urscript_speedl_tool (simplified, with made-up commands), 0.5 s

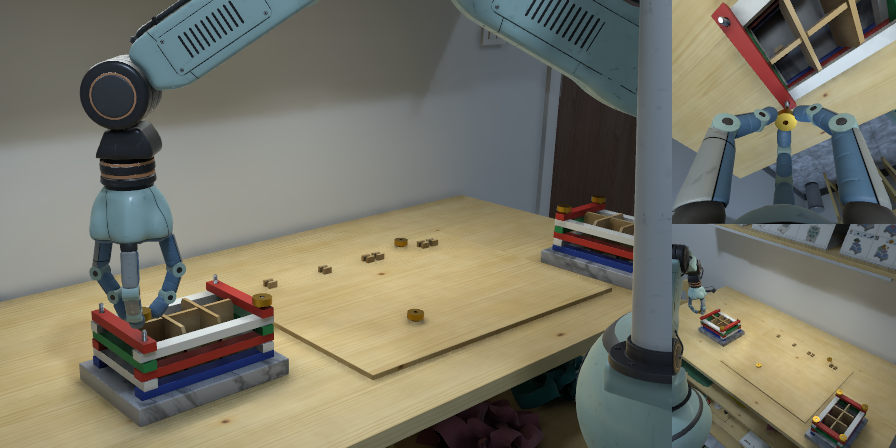R -223 378 924, 2 100 0, 92 -1 -40, 21, tips 0 -17 146, 17 11 146, -16 9 146. Base. Camera 514, 0 28 96, 100 -1 0

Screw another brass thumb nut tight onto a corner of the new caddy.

speedl(in_tool([-0.001, -0.001, 0.003, 0.00, 0.00, -0.02]), a=5)
rq_move(244)
set_thumb([0.000, 0.000, 0.000])
set_index([0.000, 0.000, 0.000])
set_middle([0.002, 0.002, -0.002])
set_base([0.000, 0.000, 0.000])
